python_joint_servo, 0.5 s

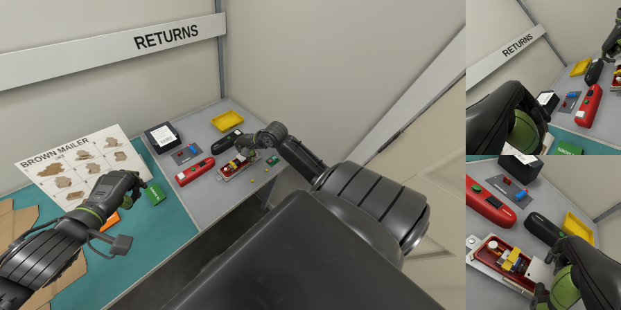R joints -12 38 12 124 37 -75 12, 387 -351 45, 0 2 -100, 100 1 0, 22, tips 17 21 107, 17 71 108, 7 45 63, -10 42 56, -22 42 51. L joints 45 45 -62 136 23 -52 44, 406 15 180, 33 -35 -88, -63 61 -48, 0, tips 21 -44 80, 17 -47 124, 6 -44 74, -10 -40 66, -22 -38 60. Torso joints 452. Base. Head -39 52. Camera 80 -48 595, 49 -39 -78, -62 -78 0
right.servo_j([-0.205, 0.671, 0.214, 2.165, 0.638, -1.317, 0.211])
right.gripper.move(0.022)
right.move_thumb(0.017, 0.021, 0.107)
right.move_index(0.017, 0.071, 0.108)
right.move_middle(0.007, 0.045, 0.063)
right.move_ring(-0.010, 0.042, 0.056)
right.move_little(-0.022, 0.042, 0.051)
left.servo_j([0.778, 0.792, -1.085, 2.372, 0.396, -0.910, 0.767])
left.gripper.move(0.000)
left.move_thumb(0.021, -0.044, 0.080)
left.move_index(0.017, -0.047, 0.124)
left.move_middle(0.006, -0.044, 0.074)
left.move_ring(-0.010, -0.040, 0.066)
left.move_little(-0.022, -0.038, 0.060)
torso.move(0.452)
base.move(0.000, 0.000, 0.000)
head.move(-0.673, 0.900)

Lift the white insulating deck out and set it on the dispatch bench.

right.servo_j([-0.167, 0.709, 0.239, 2.197, 0.686, -1.386, 0.235])
right.gripper.move(0.007)
right.move_thumb(0.017, 0.029, 0.104)
right.move_index(0.018, 0.062, 0.105)
right.move_middle(0.007, 0.044, 0.063)
right.move_ring(-0.011, 0.042, 0.056)
right.move_little(-0.021, 0.041, 0.052)
left.move_thumb(0.021, -0.044, 0.081)
left.move_index(0.017, -0.048, 0.125)
left.move_middle(0.006, -0.043, 0.074)
left.move_little(-0.022, -0.039, 0.061)
